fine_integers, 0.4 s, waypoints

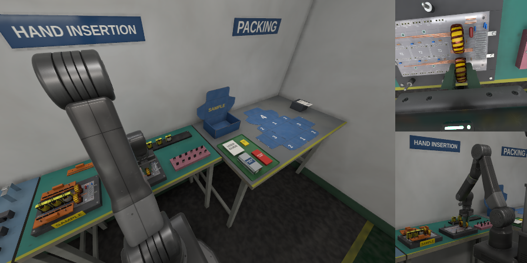R 437 -57 66, 0 0 -100, -1 -100 0, 19. Base. Camera -95 -45 701, 67 -41 -62, -52 -85 0
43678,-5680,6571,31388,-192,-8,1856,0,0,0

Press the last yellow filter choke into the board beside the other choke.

43705,-5707,6045,31388,-193,9,0,-20,-20,0
